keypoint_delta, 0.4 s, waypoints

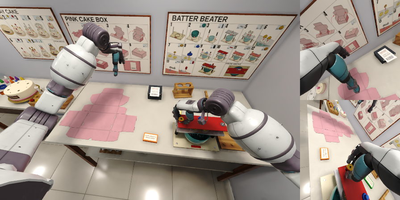R 178 554 374, 2 100 1, -66 1 75, 30, tips 21 32 153, 34 81 154, 9 83 154. L -199 400 665, 0 100 0, -12 0 -99, 119, tips 21 13 152, 30 -130 154, 6 -130 154. Base. Camera 748, 0 73 68, 100 0 0

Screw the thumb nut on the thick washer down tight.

R502499502518501534475500464t500500500i500502500m500501500 L499501501499499499499499499 B500500500
